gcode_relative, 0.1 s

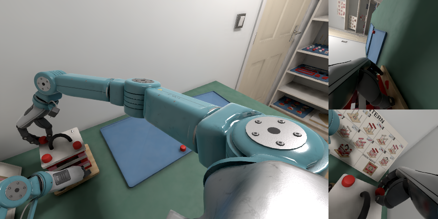R 676 -180 146, 0 0 -100, 67 74 -1, 18, tips 15 30 124, 24 63 125, 6 64 124. L 540 -167 23, 46 -22 -86, 40 92 -2, 46, tips 10 -5 123, 13 -89 125, 6 -43 73. Base. Head -59 37. Camera 118 -74 559, 41 -68 -60, -86 -52 0

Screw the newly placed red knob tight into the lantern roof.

T1 G91 G1 X0.0 Y0.3 Z0.0 A-0.1 B0.0 C-8.3 S3.1
T1 M100 (middle) 0.2 -1.2 -0.6
T2 G91 G1 X0.0 Y0.0 Z0.0 A0.0 B0.0 C0.0 S45.4
